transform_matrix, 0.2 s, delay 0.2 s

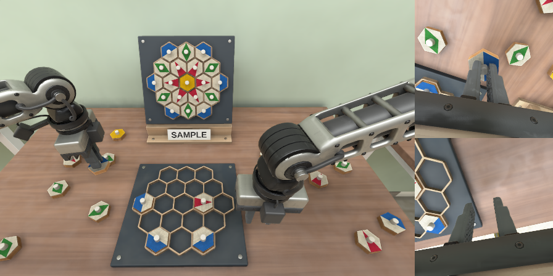R 288 -131 69, 0 0 -100, -14 -99 0, 29. L 461 242 84, 0 1 -100, 100 8 0, 10. Base. Camera 121 -8 478, 71 -7 -70, -9 -100 0
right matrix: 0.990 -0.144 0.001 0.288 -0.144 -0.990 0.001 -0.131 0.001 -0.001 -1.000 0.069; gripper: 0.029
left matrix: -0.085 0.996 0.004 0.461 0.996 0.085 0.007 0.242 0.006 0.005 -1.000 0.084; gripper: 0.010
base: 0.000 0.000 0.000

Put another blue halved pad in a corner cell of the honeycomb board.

right matrix: 0.924 -0.382 0.000 0.286 -0.382 -0.924 -0.005 -0.234 0.002 0.004 -1.000 0.069
left matrix: -0.124 0.992 0.003 0.453 0.992 0.124 0.001 0.140 0.000 0.003 -1.000 0.083; gripper: 0.000
